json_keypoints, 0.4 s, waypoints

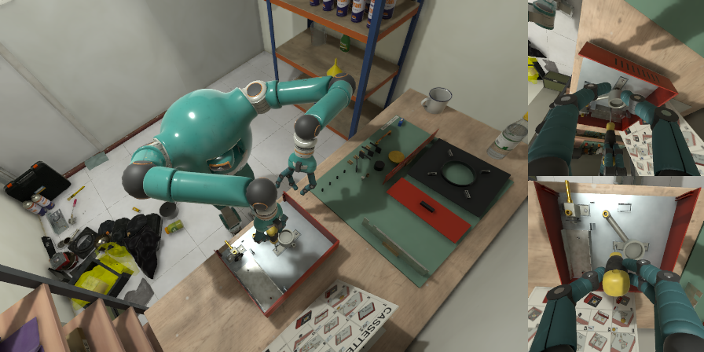R 544 -66 198, 0 -1 -100, -15 99 -1, 22, tips 0 -21 144, 12 17 146, -12 20 146. L 473 101 167, 17 -32 -93, 90 44 2, 42, tips 0 15 146, 12 -15 147, -12 -74 146. Base. Camera 836 -185 972, -50 24 -83, 60 79 -13
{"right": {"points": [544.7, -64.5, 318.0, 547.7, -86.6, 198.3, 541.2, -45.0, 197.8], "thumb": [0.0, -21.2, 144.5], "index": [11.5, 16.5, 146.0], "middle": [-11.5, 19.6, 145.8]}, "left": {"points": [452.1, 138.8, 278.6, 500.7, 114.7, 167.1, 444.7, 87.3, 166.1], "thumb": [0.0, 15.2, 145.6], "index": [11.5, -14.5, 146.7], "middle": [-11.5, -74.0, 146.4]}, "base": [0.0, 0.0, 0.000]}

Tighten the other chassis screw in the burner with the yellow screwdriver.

{"right": {"points": [544.6, -64.5, 324.9, 550.8, -78.0, 205.0, 538.6, -53.9, 204.7], "thumb": [0.0, 14.1, 125.4], "index": [11.5, -15.5, 129.0], "middle": [-11.5, -12.5, 129.7]}, "left": {"points": [452.4, 138.8, 278.6, 501.0, 114.7, 167.0, 444.7, 87.1, 166.1], "thumb": [0.0, 14.6, 145.7], "index": [11.5, -14.1, 147.0], "middle": [-11.5, -74.1, 146.4]}}
